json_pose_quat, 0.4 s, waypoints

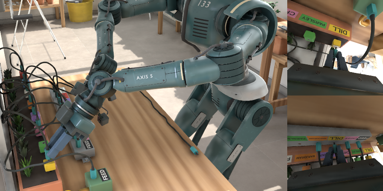R 594 97 58, 64 30 -71, -42 91 0, 14. L 696 341 134, 70 10 -70, -14 99 0, 14. Base. Camera 767 1131 688, -33 -82 -46, -93 37 0
{"right": {"position": [0.594, 0.097, 0.058], "rotation": [0.374, -0.199, 0.902, 0.082], "gripper": 0.014}, "left": {"position": [0.696, 0.341, 0.134], "rotation": [0.384, -0.063, 0.921, 0.027], "gripper": 0.014}, "base": [0.000, 0.000, 0.000]}

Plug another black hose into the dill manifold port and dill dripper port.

{"right": {"position": [0.594, 0.096, 0.050], "rotation": [0.371, -0.199, 0.903, 0.081], "gripper": 0.000}, "left": {"position": [0.695, 0.340, 0.125], "rotation": [0.382, -0.063, 0.922, 0.026], "gripper": 0.000}}
